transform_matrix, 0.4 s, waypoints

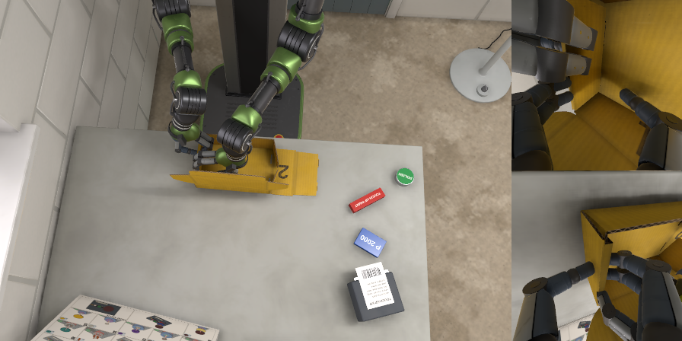R 486 -112 44, 30 34 -89, -10 94 32, 4, tips 0 -10 128, 12 11 130, -12 11 130. L 534 -81 51, 12 -64 -76, 6 77 -64, 66, tips 0 41 140, 12 -42 140, -12 -41 141. Base. Camera 969 108 1435, -30 -3 -95, -8 100 -1
right matrix: -0.948 -0.097 0.302 0.486 0.011 0.941 0.337 -0.112 -0.317 0.323 -0.892 0.044; gripper: 0.004; thumb: 0.000 -0.010 0.128; index: 0.012 0.011 0.130; middle: -0.012 0.011 0.130
left matrix: -0.992 0.055 0.115 0.534 -0.032 0.769 -0.639 -0.081 -0.124 -0.637 -0.761 0.051; gripper: 0.066; thumb: 0.000 0.041 0.140; index: 0.012 -0.042 0.140; middle: -0.012 -0.041 0.141
base: 0.000 0.000 0.000

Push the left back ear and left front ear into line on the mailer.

right matrix: -0.949 -0.097 0.300 0.489 0.011 0.941 0.338 -0.113 -0.315 0.324 -0.892 0.034; gripper: 0.000; thumb: 0.000 0.005 0.117; index: 0.012 -0.002 0.121; middle: -0.012 -0.003 0.122
left matrix: -0.994 0.030 0.107 0.530 -0.040 0.805 -0.592 -0.080 -0.104 -0.593 -0.799 0.059; gripper: 0.037; thumb: 0.000 0.043 0.144; index: 0.012 -0.010 0.142; middle: -0.012 -0.013 0.142
